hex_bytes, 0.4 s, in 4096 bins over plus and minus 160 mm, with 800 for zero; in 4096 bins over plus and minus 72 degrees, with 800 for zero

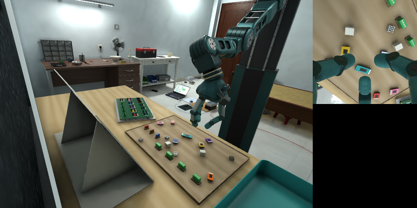R 173 268 492, -15 99 -1, -88 -13 45, 32, tips 0 -24 152, 21 12 152, -21 12 152. Base. Camera 400, 3 39 92, 100 -7 0

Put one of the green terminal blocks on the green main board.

7505DE8528A6779920C8A800800800800800800800800800800800800
